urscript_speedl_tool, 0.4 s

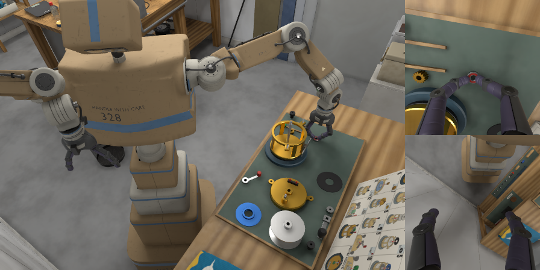R -398 714 550, 0 100 0, 100 0 2, 126, tips 0 -74 146, 0 74 147. L 402 969 841, 0 100 0, 92 0 -39, 9, tips 0 13 144, 0 -13 144. Base. Camera 999, -6 74 67, 100 8 0

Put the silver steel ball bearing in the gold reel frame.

speedl(in_tool([0.000, -0.001, 0.000, 0.00, 0.00, 0.00]), a=5) # right
rq_move(0) # right
set_thumb([0.000, 0.000, 0.000]) # right
set_index([0.000, 0.000, 0.000]) # right
speedl(in_tool([0.000, -0.001, -0.011, 0.00, 0.00, 0.00]), a=5) # left
rq_move(255) # left
set_thumb([0.000, -0.009, -0.004]) # left
set_index([0.000, 0.012, -0.010]) # left
set_base([0.000, 0.000, 0.000])
